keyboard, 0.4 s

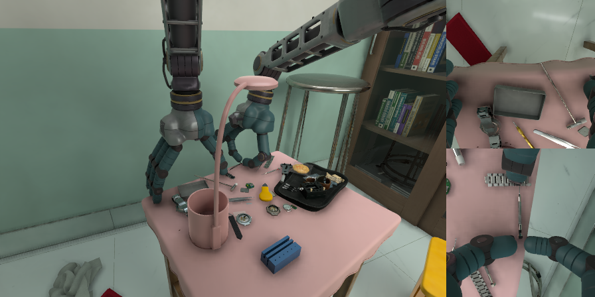R 74 439 730, -20 97 -10, -69 -7 72, 9, tips 0 -20 208, 37 164 207, 0 17 211, -37 164 207. L -100 416 599, -2 100 1, 87 1 50, 202, tips 0 119 232, 37 -117 235, 0 -117 234, -37 -117 234. Camera 444, 0 46 89, 100 -1 0

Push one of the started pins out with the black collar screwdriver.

R> a1 r1 s2 L> x9
